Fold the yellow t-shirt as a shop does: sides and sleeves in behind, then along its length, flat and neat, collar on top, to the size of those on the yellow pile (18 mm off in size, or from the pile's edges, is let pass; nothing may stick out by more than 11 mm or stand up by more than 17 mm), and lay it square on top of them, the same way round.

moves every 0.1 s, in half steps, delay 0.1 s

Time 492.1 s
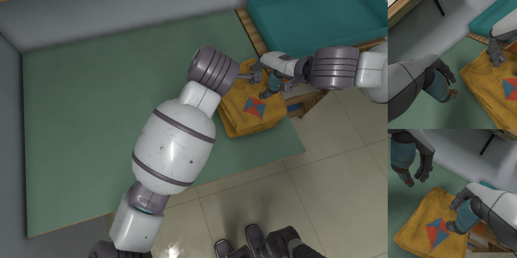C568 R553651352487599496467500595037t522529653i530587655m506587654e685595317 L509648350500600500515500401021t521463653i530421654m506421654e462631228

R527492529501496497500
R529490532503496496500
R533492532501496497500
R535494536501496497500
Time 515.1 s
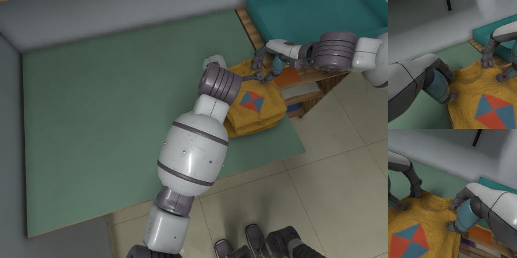C568 R559662373473596494469498595038t521529653i529587654m506587654e690594314 L523663360526596511533502405032t522467653i530417654m506413655e477640225

R499506498497498499500 L501506497
R501506497 L500506496497500499500
hold
R500506496 L502506495
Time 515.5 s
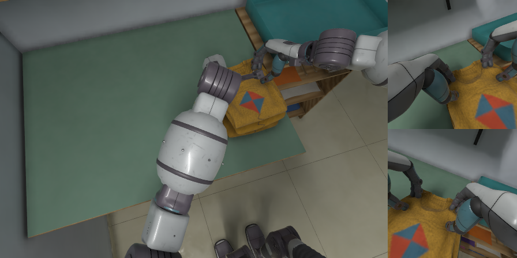C568 R559662372474596492468499595039t521528653i529587654m506587654e690593314 L523663360526596510532501405031t522467653i530417654m506414655e477640225

R499504494m500499500
R501504493t499500500 L502506495
R501506493 L501506493
R499506494e501496502 L502506492
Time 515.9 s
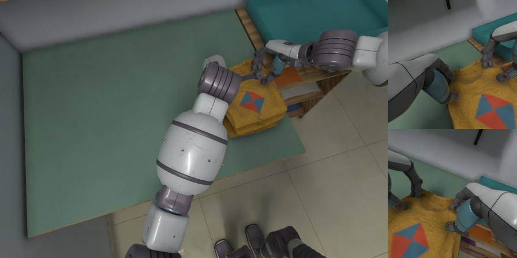C568 R559662372474596492468499595039t521528653i529587654m506588654e690593314 L523663360526596510532501405031t522467653i530417654m506414655e477640225

R499504494
R499504494 L502506495
R500506496m500498500
hold
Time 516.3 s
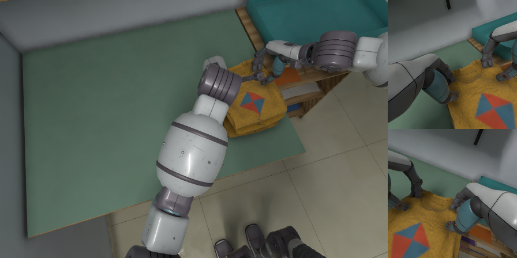C568 R559662371474596492468499595038t521529653i529587654m506588654e691593314 L523663359526596510532501405031t522467653i530417654m506414655e477640224

hold
Rt500499500
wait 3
Rt501500500
hold
hold
R500504496m500497500
R499506494
R499506494t500499500 L503506496
R501504493 L502506495
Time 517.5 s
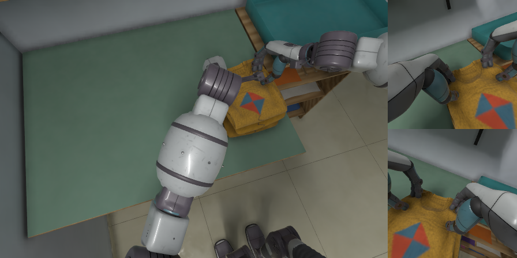C568 R559662371474596492468499595038t522529653i529587654m506587654e691593314 L523663359526596509532501405031t522467653i530417654m506414655e477640224

R501506493
R501506493
R501506493 L503506496
R501506493m500499500 L502506495
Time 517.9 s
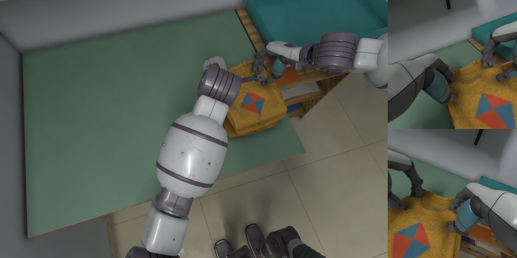C568 R559662370474596492468499595037t522529653i529587654m506587654e691593314 L523663358526596509532501405031t522467653i530417654m506414655e477640224

R501506493 L502506495
R501506493t499499501
R499506494
L503506496
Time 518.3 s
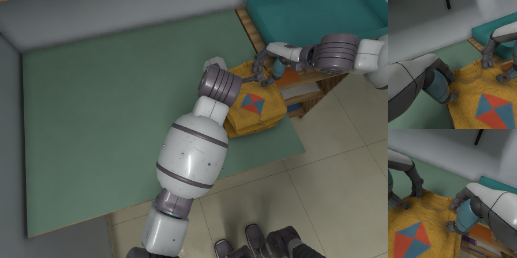C568 R559662369474596492468499595038t522529653i529587654m506587654e691593314 L523663358526596509532501405031t522467653i530417654m506414655e477640223

R500506496
hold
L501506497
hold
hold
Rt500498499
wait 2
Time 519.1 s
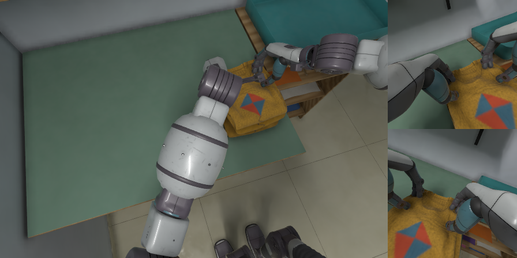C568 R559662369474596492468499595038t521529653i529587654m506587654e691593314 L523663358526596509532501405031t522467653i530417654m506414655e477640223

hold
Rm500499500
hold
hold
Rt500500501m500500501
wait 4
R501504497t501499500
L502504499
R500504500m500499499 L500502500
R500502500t500499500 L500502500
